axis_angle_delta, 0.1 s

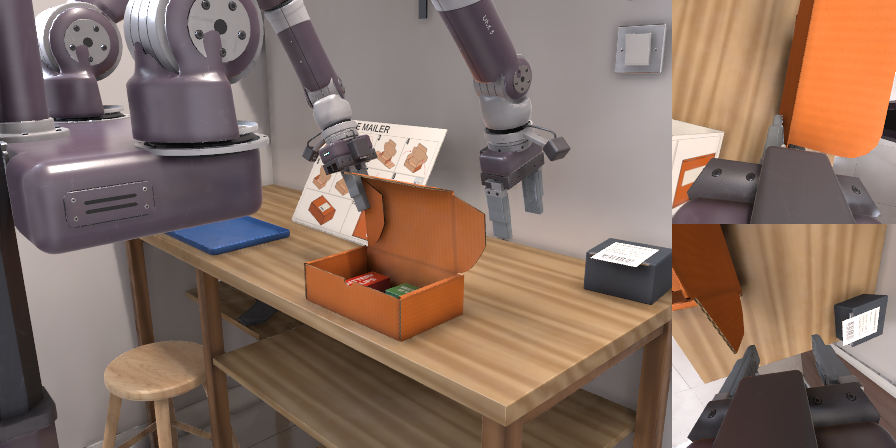R 585 -192 176, 27 2 -96, 96 4 27, 76. L 523 100 161, 8 -42 -91, -100 -5 -6, 7. Base. Camera -207 -747 428, 59 76 -26, 78 -62 -3

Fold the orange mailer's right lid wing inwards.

right position: -0.3 1.2 0.0; rotation: -0.42 0.84 -0.34 0.1
left position: 0.0 0.0 -0.1; rotation: 0.26 0.92 -0.29 0.2; gripper: 0.0
base: 0.0 0.0 0.0
